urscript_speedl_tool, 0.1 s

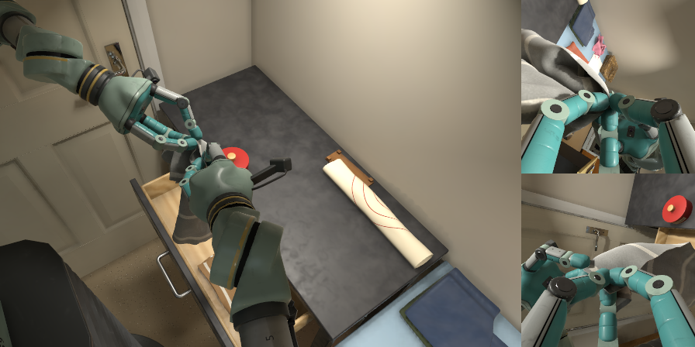R -76 475 385, -29 40 87, -8 89 -44, 0, tips 0 -3 146, 6 5 145, -10 6 146. L -105 467 421, 86 43 -29, 52 -67 53, 1, tips 0 10 145, 8 -3 144, -7 -3 144. Base. Camera 1732, 1 80 60, 100 -2 0

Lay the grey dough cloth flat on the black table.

speedl(in_tool([-0.005, -0.006, -0.010, 0.00, 0.00, 0.00]), a=5) # right
rq_move(205) # right
set_thumb([0.000, 0.000, 0.000]) # right
set_index([0.000, 0.000, 0.000]) # right
set_middle([0.000, 0.000, 0.000]) # right
speedl(in_tool([0.000, 0.000, 0.000, 0.00, 0.00, 0.00]), a=5) # left
rq_move(255) # left
set_thumb([0.000, 0.000, 0.000]) # left
set_index([0.000, 0.000, 0.000]) # left
set_middle([0.000, 0.000, 0.000]) # left
set_base([0.000, 0.000, 0.00])
